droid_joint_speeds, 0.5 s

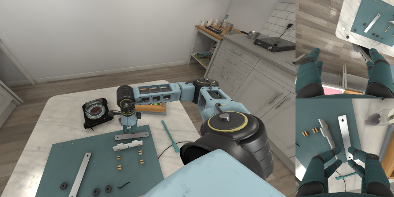R joints 51 57 -65 120 -112 93 -75, 395 -208 123, 0 -1 -100, 69 -73 1, 14, tips 19 -15 131, 19 15 131, -19 16 131, -19 -15 131. L joints 169 69 -135 102 121 -115 109, 359 371 475, 0 0 -100, -19 -98 0, 112, tips 19 66 131, 19 -66 131, -19 -66 131, -19 66 131. Torso joints 811. Base. Head -43 46. Camera 112 -55 653, 51 -48 -71, -68 -73 0

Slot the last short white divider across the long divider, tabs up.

[-0.05, -0.18, -0.16, 0.01, -0.18, -0.05, -0.17, 0.87, 0.000, 0.000, 0.000, 0.000, 0.000, 0.000, 0.000, 0.000, 0.000, 0.000, 0.000, 0.000, 0.00, 0.00, 0.00, 0.00, 0.00, 0.00, 0.00, 0.00, 0.000, 0.000, 0.000, 0.000, 0.000, 0.000, 0.000, 0.000, 0.000, 0.000, 0.000, 0.000, 0.000, 0.000, 0.000, 0.000, 0.00, 0.00]
